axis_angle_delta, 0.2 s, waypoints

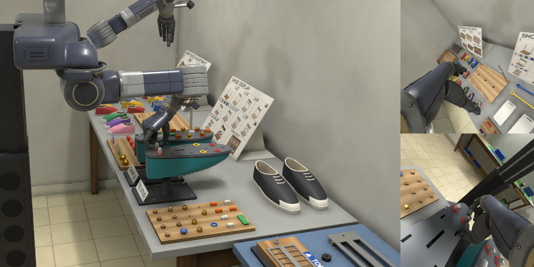R 344 12 154, -5 -1 -100, -93 -37 5, 10, tips 17 29 106, 17 64 108, 6 44 66, -10 41 58, -22 41 53. L 539 560 428, -1 0 -100, -34 -94 0, 96, tips 15 12 123, 21 -106 124, 4 -106 125, -13 -107 122, -28 -104 102. Base. Camera -42 -1451 753, 33 88 -33, 94 -33 6

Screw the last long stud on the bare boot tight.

right position: 0.0 -0.2 0.1; rotation: -0.02 0.00 1.00 26.5; gripper: 1.0; thumb: 0.1 0.1 0.0; index: -0.1 0.0 0.0; middle: 0.0 0.0 0.6; ring: 0.0 0.0 0.4; little: 0.1 -0.2 0.4
left position: 0.0 -0.1 0.0; rotation: -0.51 -0.28 -0.81 0.1
base: 0.0 0.0 0.0
